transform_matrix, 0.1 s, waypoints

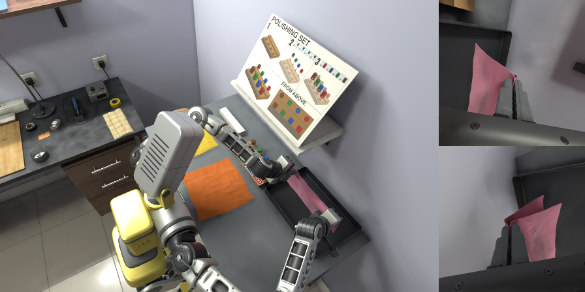R 554 -342 966, 79 6 -61, -61 0 -79, 2. L 553 -109 967, 78 -5 -62, 63 0 78, 2. Base. Camera 11 -500 1881, 30 55 -78, 88 -48 -1
right matrix: 0.050 -0.613 0.789 0.554 -0.998 -0.002 0.061 -0.342 -0.036 -0.790 -0.612 0.966; gripper: 0.002
left matrix: 0.042 0.625 0.779 0.553 0.999 -0.003 -0.051 -0.109 -0.029 0.780 -0.625 0.967; gripper: 0.002
base: 0.000 0.000 0.000

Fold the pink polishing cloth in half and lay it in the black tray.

right matrix: 0.049 -0.602 0.797 0.613 -0.998 0.000 0.062 -0.340 -0.037 -0.799 -0.601 0.948; gripper: 0.004
left matrix: 0.044 0.579 0.814 0.612 0.999 -0.002 -0.052 -0.106 -0.029 0.816 -0.578 0.949; gripper: 0.003
